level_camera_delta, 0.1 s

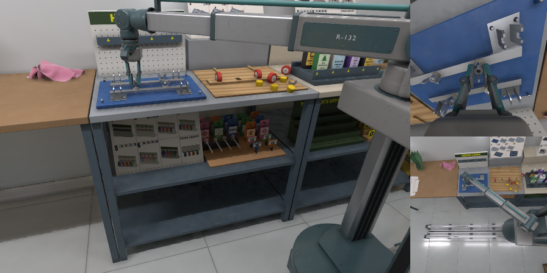R -276 334 1049, 0 100 0, -100 0 -2, 17. Base. Camera 1202, 1 49 87, 100 -1 0

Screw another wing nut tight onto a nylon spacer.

R500508500500500500483 B500500500
